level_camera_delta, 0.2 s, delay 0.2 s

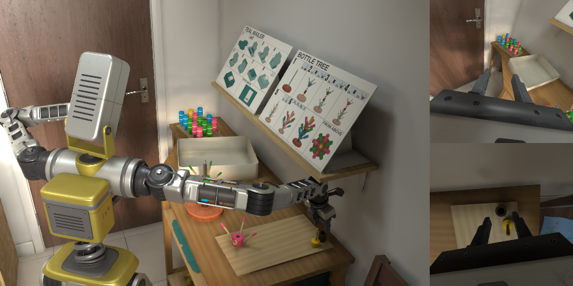R 409 958 1140, 25 96 15, 51 0 -86, 46. L -410 669 1490, 32 46 83, 93 0 -37, 46. Base. Camera 1047, 1 47 88, 100 -1 0

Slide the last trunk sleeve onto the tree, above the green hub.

R510535506500501500500 L500500500 B500500500
